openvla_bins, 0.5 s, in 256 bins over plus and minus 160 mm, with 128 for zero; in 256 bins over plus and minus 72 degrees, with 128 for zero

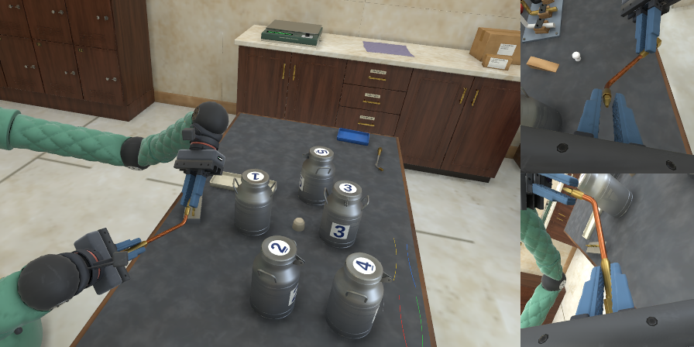R -265 158 810, 38 -9 92, 47 88 -11, 11. L -161 64 866, -19 94 -28, -87 -3 49, 16. Base. Camera 1563, 7 -84 -54

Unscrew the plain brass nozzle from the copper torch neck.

128 128 128 128 128 128 1 128 128 128 125 147 122 36 128 128 128
